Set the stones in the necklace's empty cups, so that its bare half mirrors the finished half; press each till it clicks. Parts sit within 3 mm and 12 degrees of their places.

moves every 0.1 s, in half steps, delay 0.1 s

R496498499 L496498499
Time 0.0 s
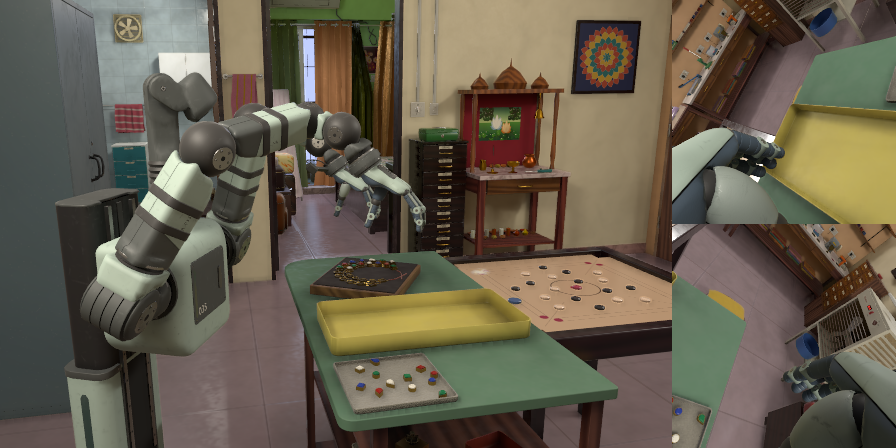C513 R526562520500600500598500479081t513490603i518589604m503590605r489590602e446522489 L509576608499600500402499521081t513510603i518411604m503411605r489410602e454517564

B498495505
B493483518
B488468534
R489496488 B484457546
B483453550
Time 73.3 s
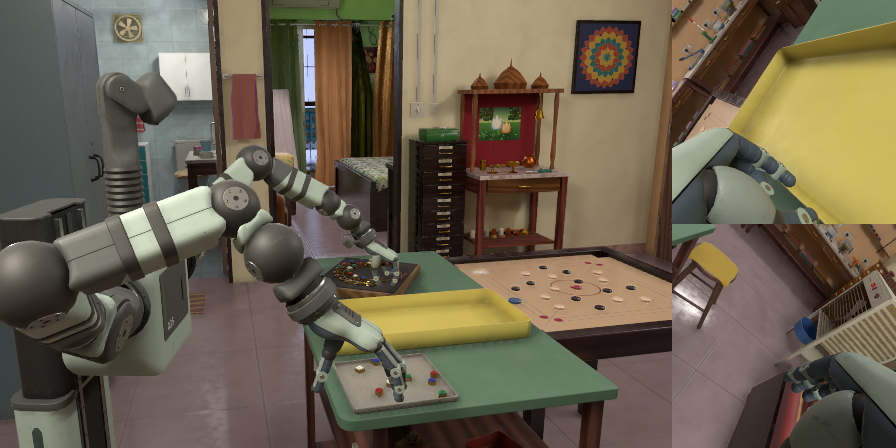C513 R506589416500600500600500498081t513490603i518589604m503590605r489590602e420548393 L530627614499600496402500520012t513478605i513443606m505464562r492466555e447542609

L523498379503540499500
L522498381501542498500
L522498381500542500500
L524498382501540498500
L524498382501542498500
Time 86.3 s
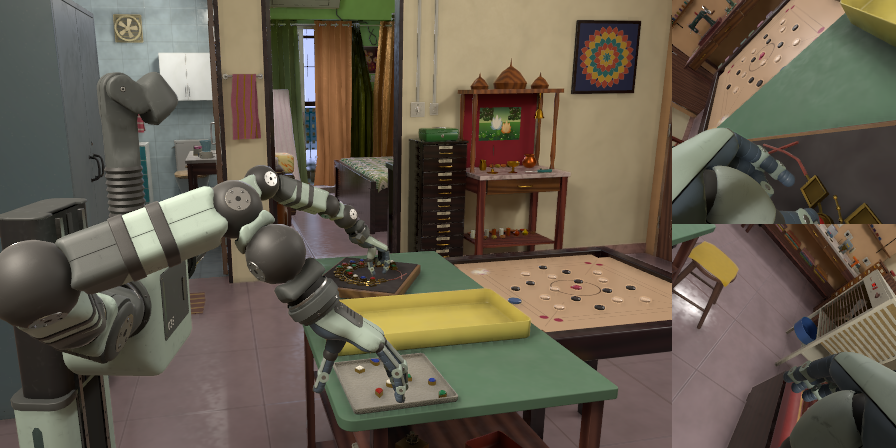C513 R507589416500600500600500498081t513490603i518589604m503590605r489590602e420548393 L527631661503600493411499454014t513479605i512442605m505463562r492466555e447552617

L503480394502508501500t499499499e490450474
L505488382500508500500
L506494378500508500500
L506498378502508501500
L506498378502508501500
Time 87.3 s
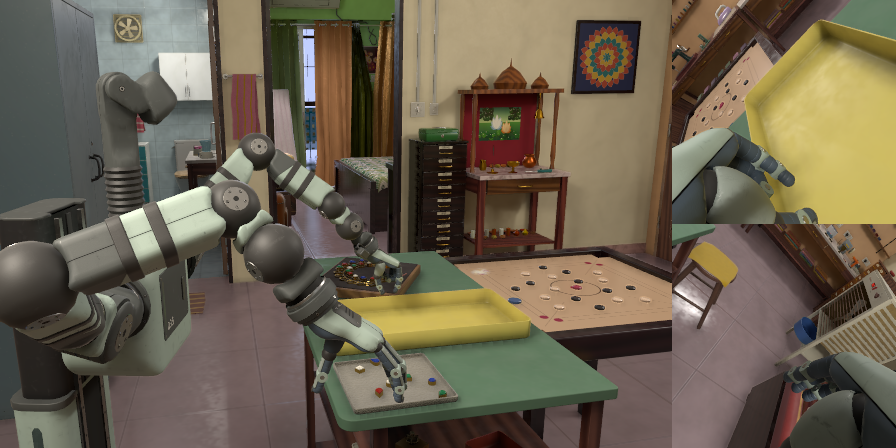C513 R506589415500600500600500498081t513490603i518589604m503590605r489590602e420548393 L530627599501600496405500468013t512478604i512442605m505463562r492466555e451533594

L504498377500510500500
L504498377500508500500
L506500380502508501500
L506500380502508501500
L506498380500508500500
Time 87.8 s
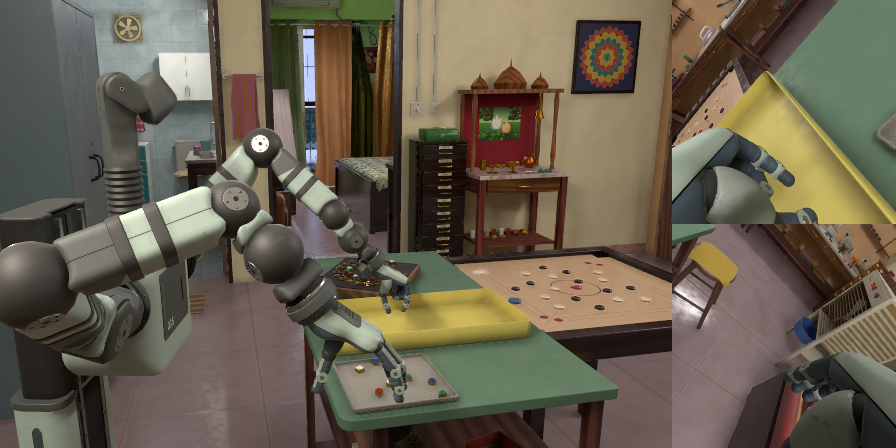C513 R506589415500600500600500498081t513490603i518589604m503590605r489590602e420548393 L532627566501600498403500476013t512478604i512442605m505463562r492466555e457531574

L504500379499508502500
L503504381500508500500
L504512392502508501500
L503520406502510501500
L501528431500508500500
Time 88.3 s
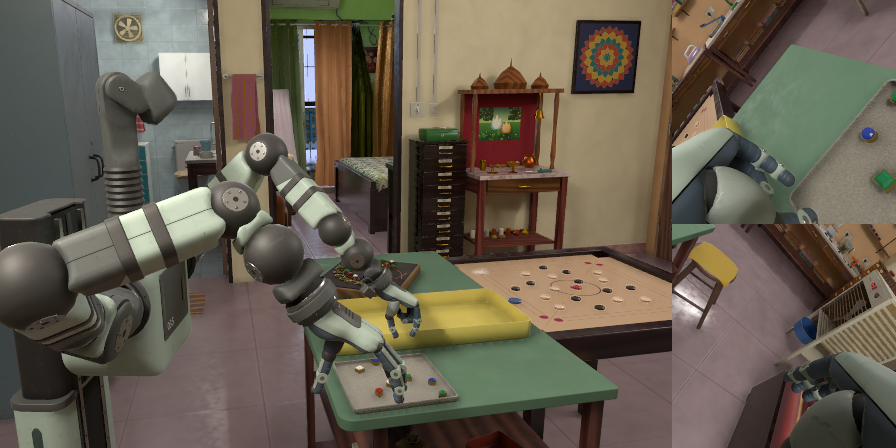C513 R506589415500600500600500498081t513490603i518589604m503590605r489590602e420548393 L533629535500600499401500483013t512478604i512442605m505463562r492466555e462534554

L501532458500506500500
L500528479500504500500
L500520494
L498510499501502498500
hold
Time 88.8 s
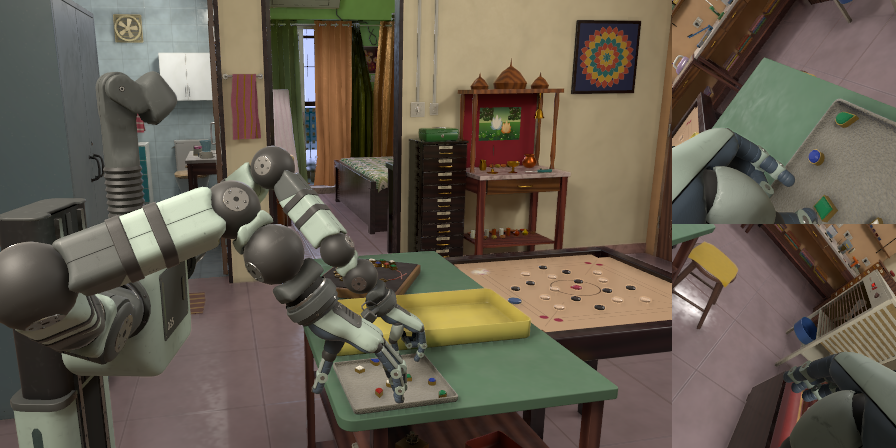C513 R506589415500600500600500498081t513490603i518589604m503590605r489590602e420548393 L534636526500600500401500487013t512478604i512442605m505463562r492466555e465539550

hold
hold
L498506506
L498514506
L498524506
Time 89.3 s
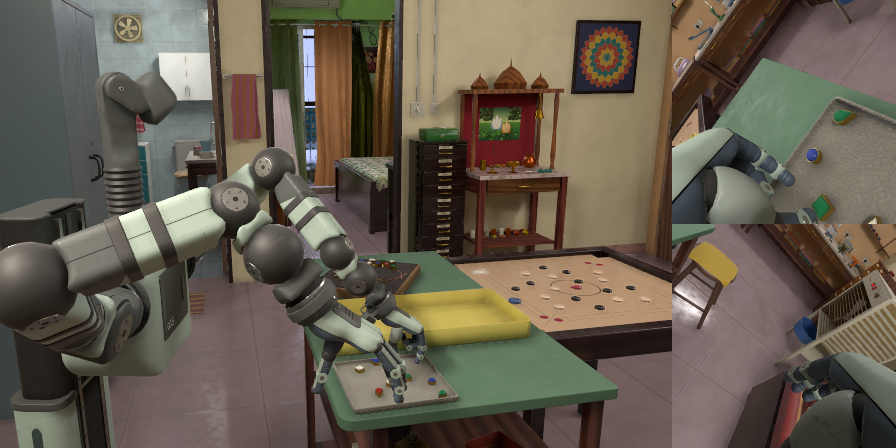C513 R506589415500600500600500498081t513490603i518589604m503590605r489590602e420548393 L534637527500600500401500488013t512478604i512442605m505463562r492466555e465539550

L496528505
L497526503
L497520503
L499514504
L499510502
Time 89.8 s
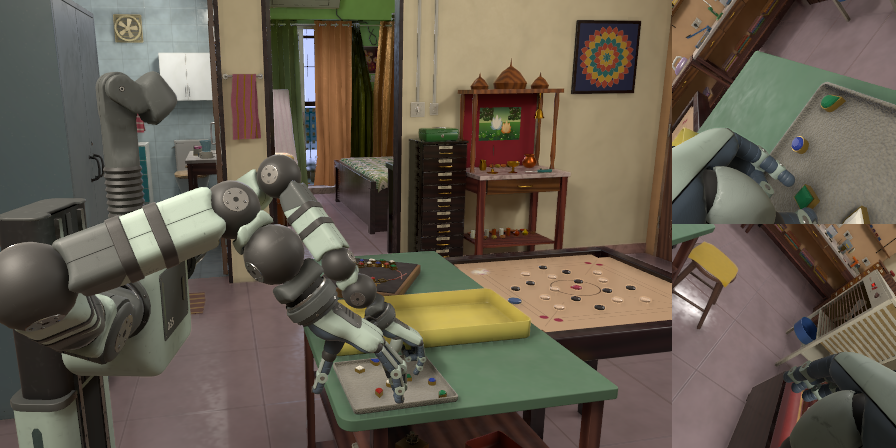C513 R506589415500600500600500498081t513490603i518589604m503590605r489590602e420548393 L534643527500600500401500488013t512478604i512442605m505463562r492466555e468543549

hold
L497502501
L497500503498498499500
hold
L499498502
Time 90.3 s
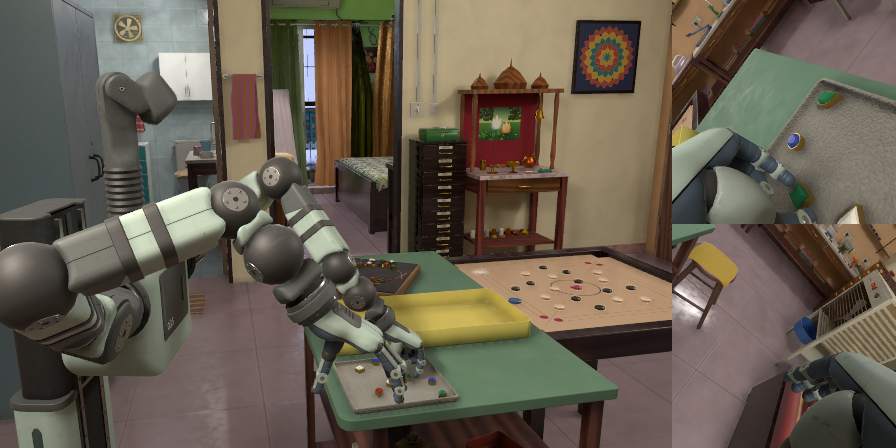C513 R506589415500600500600500498081t513490603i518589604m503590605r489590602e420548393 L534645527500600500401500487013t512478604i512442605m505463562r492466555e468544549

hold
hold
L497500501t500497500i500504500
hold
Li500504500
Lt500497500i500504500
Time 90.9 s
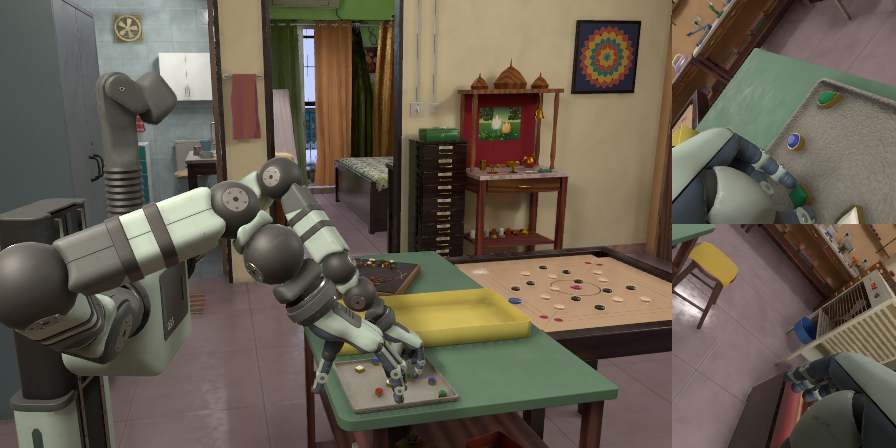C513 R506589415500600500600500498081t513490603i518589604m503590605r489590602e420548393 L534645527500600499401500487009t512476604i513445605m505463562r492466555e469544549

Li500504500
Lt500497500i500504500
Li500505500
Lt501500500i500502499
Lt501496499i501506498m500500499r500500499
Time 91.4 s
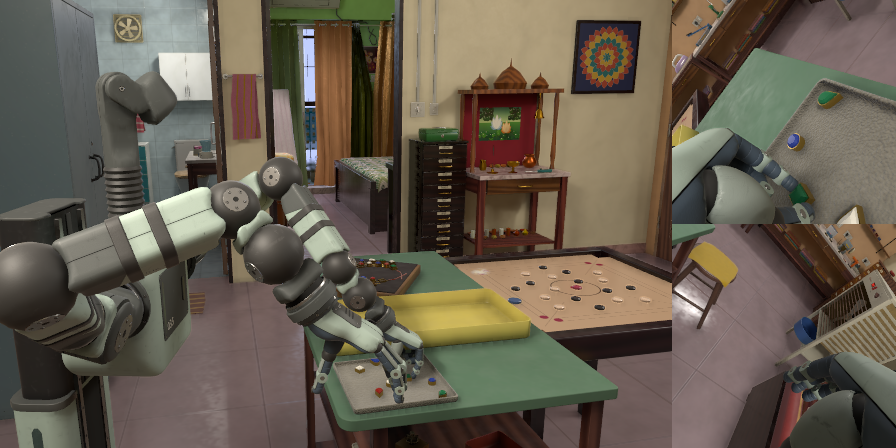C513 R506589415500600500600500498081t513490603i518589604m503590605r489590602e420548393 L534645527500600499401500487006t513474604i513449606m505463562r492466555e469544549

Lt501493498i501507497m500500497r500500497
L499492502t500492498
L499482504t500491498m500500497
L497462510500498500500m500500497r500500498
L496448520500496500500t501492498r500500498e482472522
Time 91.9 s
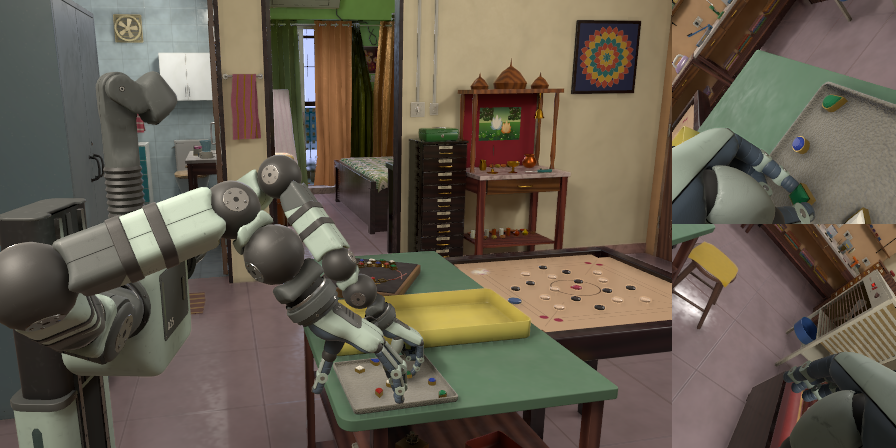C513 R506589415500600500600500498081t513490603i518589604m503590605r489590602e420548393 L534642527500600500401500487005t513474604i513450605m505463559r492466552e468543549

L496436545500494500500i501507498m500500497r500500498
L495436574499494502500
L496450602500494500500m500500498r500499498
L494470620500492500500m500500498
L494486628500492500500
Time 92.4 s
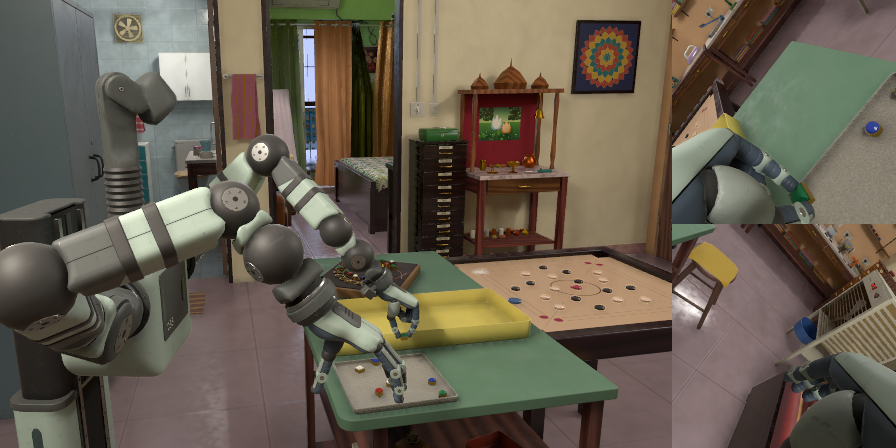C513 R506589415500600500600500498081t513490603i518589604m503590605r489590602e420548393 L533627549500600500402500480005t513473604i513450605m505463555r492465549e460532565

L495494631500494500500m500500498r500499498
L495498631500494500500
L493500630500492500500
L493500630500492500500
L495498631502494501500
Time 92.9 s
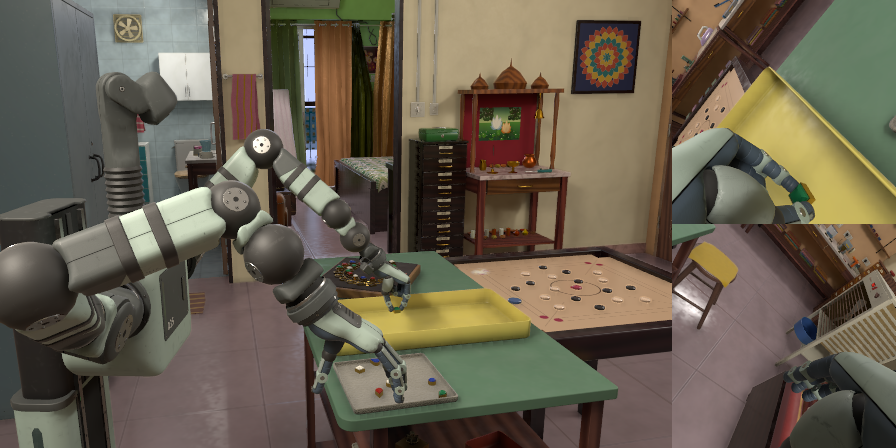C513 R506589415500600500600500498081t513490603i518589604m503590605r489590602e420548393 L532627580500600499403499474005t513473604i513450605m506463553r492464547e455532582

L495498631503494499500
L494500628501492498500
L494500628500492500500
L494498628500494500500
L491498630502494501500
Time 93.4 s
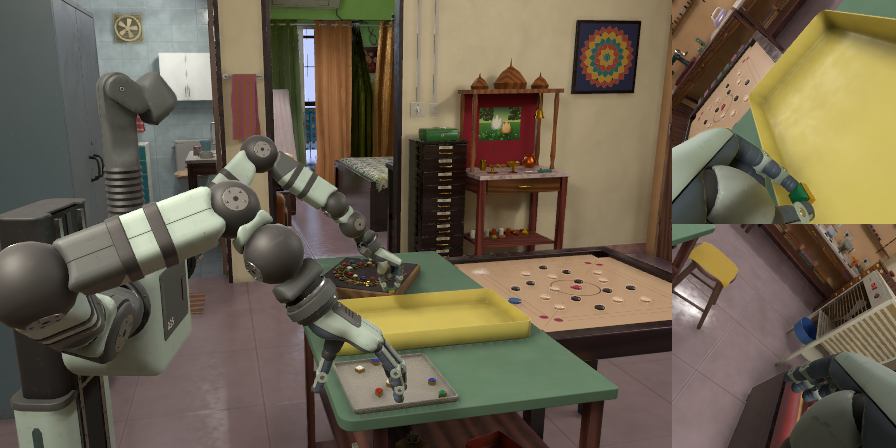C513 R506589415500600500600500498081t513490603i518589604m503590605r489590602e420548393 L531627618500600499405499468005t513473604i513450605m506463553r492464547e449538602

L491500630503492499500
L494500628501492498500
L493502624500494500500
L493504611500494500500
L495506593502492501500
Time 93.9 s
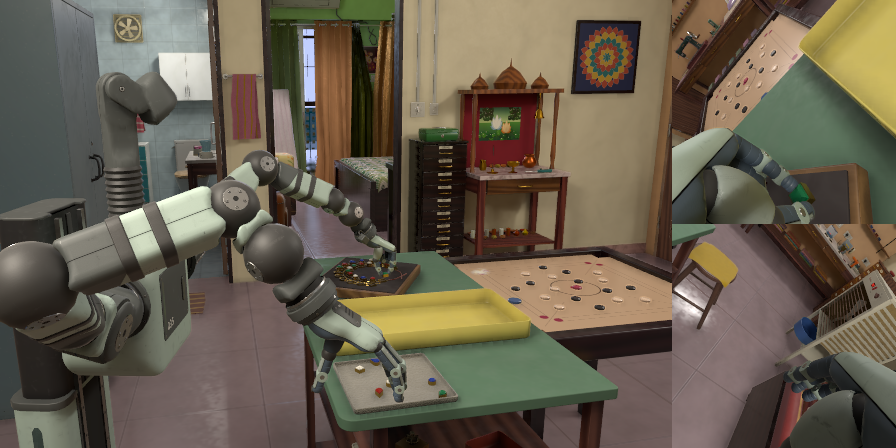C513 R506589416500600500600500498081t513490603i518589604m503590605r489590602e420548393 L530628651499600499407499462005t513473604i513450605m506463553r492464547e449549612

L496508570503494499500
L497508549501496498500
L495508528
L497508510500498500500
L500504500
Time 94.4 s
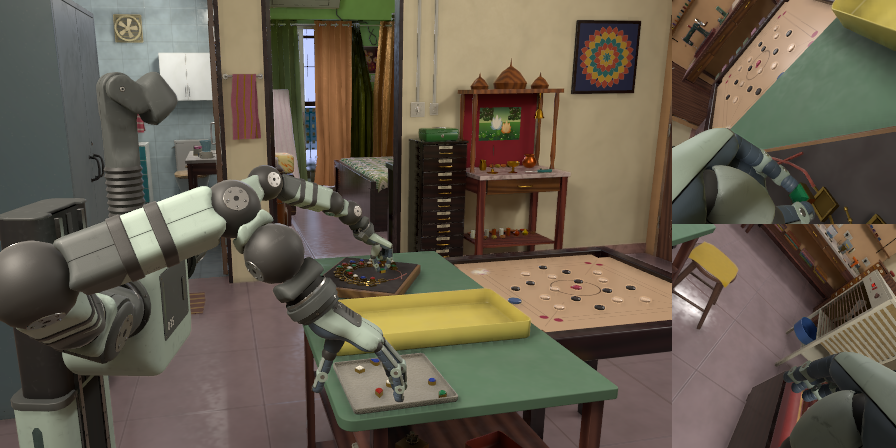C513 R506589416500600500600500498081t513490603i518589604m503590605r489590602e420548393 L529631663500600499409499459005t513473604i513450605m506463553r492464547e451557616

hold
hold
hold
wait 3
L497496495
hold
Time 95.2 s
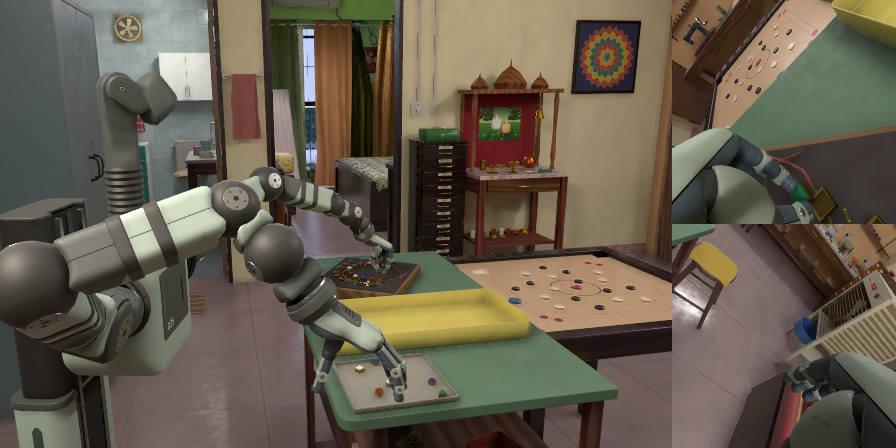C513 R506589416500600500600500498081t513490603i518589604m503590605r489590602e420548393 L529631663500600500409499458005t513473604i513450605m506463553r492464547e451557616

hold
hold
L498504499497498501500
L499510502
L499514502497498501500
L498516499497498501500
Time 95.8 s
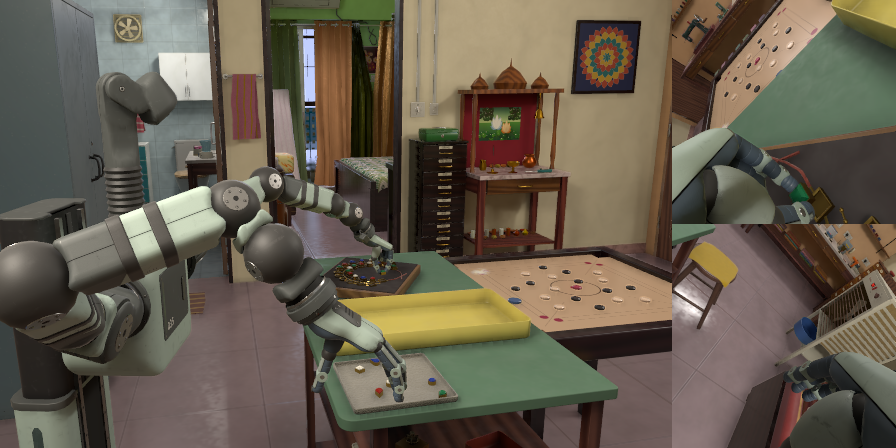C513 R506589416500600500600500498081t513490603i518589604m503590605r489590602e420548393 L530632663499600499409499458005t513473604i513450605m506463553r492464547e452558616

L496514499
L496510499500498500500
L499506497
L499504497
L498502499
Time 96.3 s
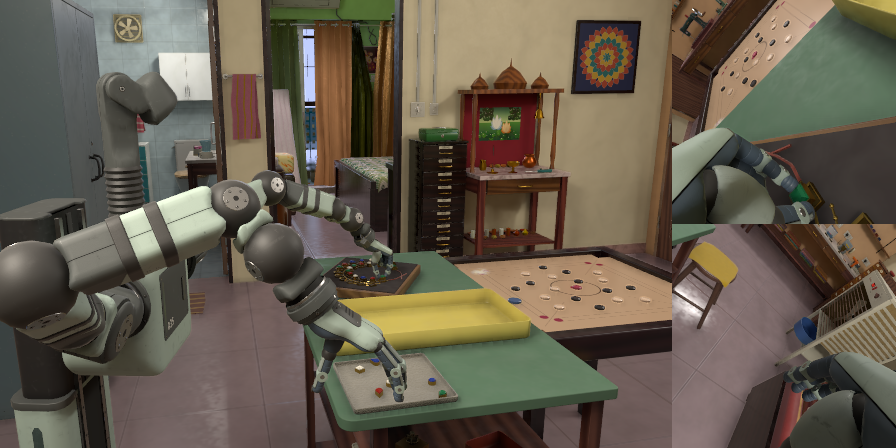C513 R506589416500600500600500498081t513490603i518589604m503590605r489590602e420548393 L529636663498600497410497456005t513473604i513450605m506463553r492464547e453560616

L498502499
L498502499
L498502499
hold
hold
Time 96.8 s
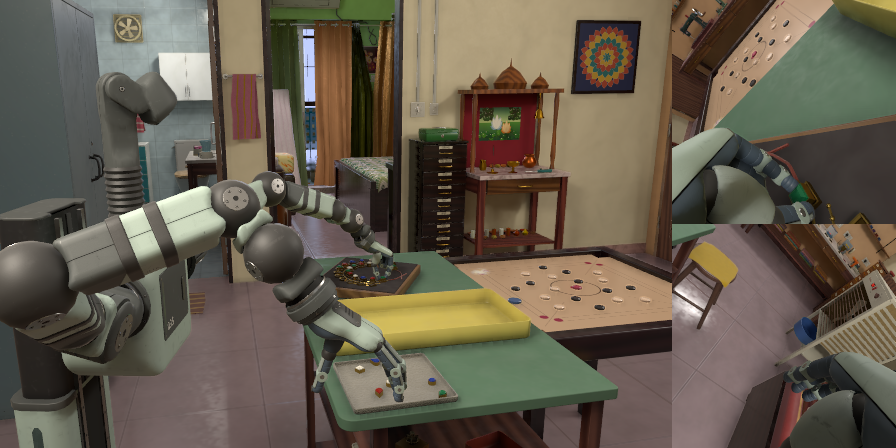C513 R506589416500600500600500498081t513490603i518589604m503590605r489590602e420548393 L529637663498600498410498456005t513473604i513450605m506463553r492464547e453561616

Lt500496499i500503499
Lt501500500i500501500
L498498499t500501500i500499500
hold
Lt500501500i500499500
Lt500501500i500498500
Lt500504500i500496500
Lt500503500i500497500
Li500497500m500500501r500500501
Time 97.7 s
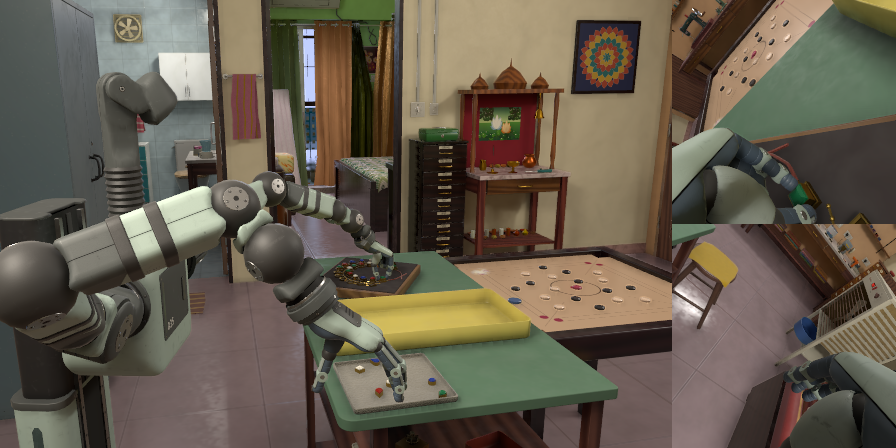C513 R506589416500600500600500498081t513490603i518589604m503590605r489590602e420548393 L530637663498600498410497456009t513476604i513446605m506463553r492464547e453561616

hold
L496494499t500502500
L496488499
L498482499498500499500
L502480501m500501502r500501502
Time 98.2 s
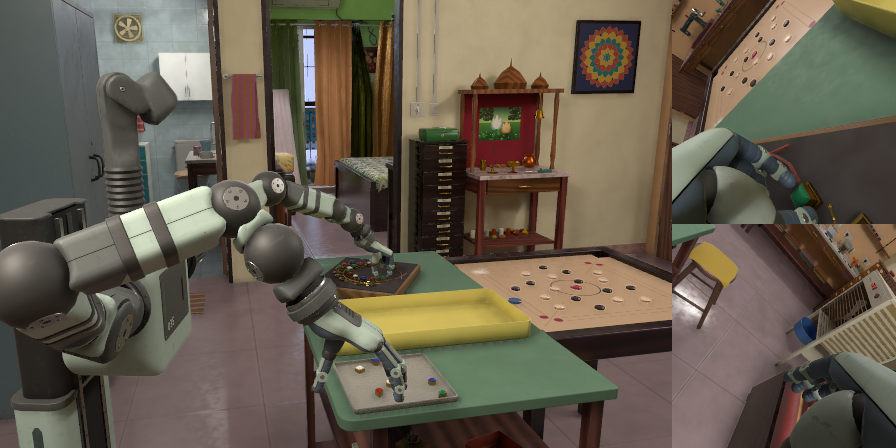C513 R506589416500600500600500498081t513490603i518589604m503590605r489590602e420548393 L529635663498600497410497456012t513478604i513444605m505463554r492464548e452560616

L508484502497500497500m500501505r500501504
L515490507494500492500i500499500m500500505r500501505
L516496509494500492500m500500503r500501505
L512502508m500500502
L508504502m500500502
